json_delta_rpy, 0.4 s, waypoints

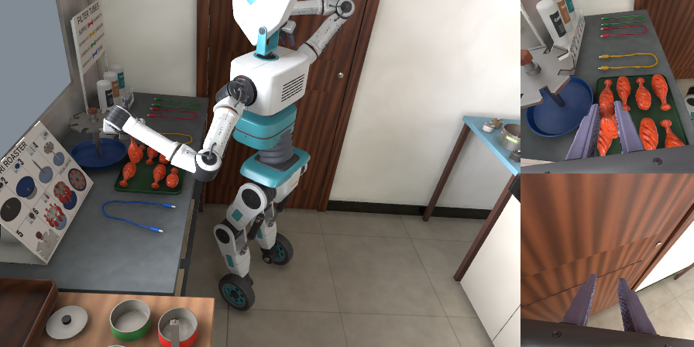R 219 -446 1199, 5 -70 -71, -100 -6 -1, 36. L 325 473 1014, 49 -55 -67, -75 -66 0, 24. Base. Camera -715 1309 1793, 41 -71 -58, -83 -55 10

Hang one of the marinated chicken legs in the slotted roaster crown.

{"right": {"position": {"x": 0.1, "y": -0.1, "z": -0.1}}, "left": {"position": {"x": 104.3, "y": 95.7, "z": 11.1}, "rotation": {"roll": 0.3, "pitch": 0.1, "yaw": 28.6}, "grip": 0.17}}
